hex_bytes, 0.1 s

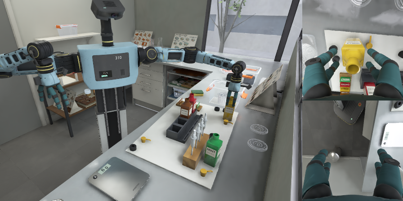R -426 367 726, 0 100 0, 84 0 -54, 112, tips 19 -66 131, 19 66 131, -19 66 131, -19 -66 131. L 506 528 1042, 0 100 0, -46 0 -89, 69, tips 19 42 131, 19 -43 131, -19 -42 131, -19 42 131. Base. Camera 667, 0 45 89, 100 0 0

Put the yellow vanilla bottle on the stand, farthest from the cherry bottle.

8008008008008008000008008008008008008008008008008008008008008028408008008006968007E280080082E80080082A8008007D6800800800800
